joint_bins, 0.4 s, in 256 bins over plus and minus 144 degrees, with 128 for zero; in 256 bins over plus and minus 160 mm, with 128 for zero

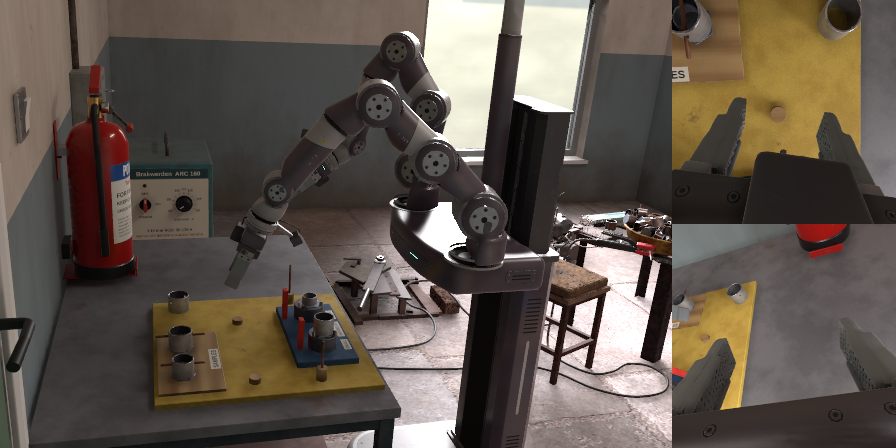R joints 32 -7 28 142 -56 -47 -152, 401 -242 232, 83 20 -52, 13 -98 -17, 94. L joints -14 44 -8 105 1 15 -1, 566 64 131, 39 -10 -92, -23 -97 1, 67. Torso joints 622. Base. Camera 740 1513 760, -25 -91 -33, -97 25 5

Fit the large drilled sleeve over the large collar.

128 128 128 128 128 128 128 255 122 139 126 110 108 135 160 185 128 128 128 128
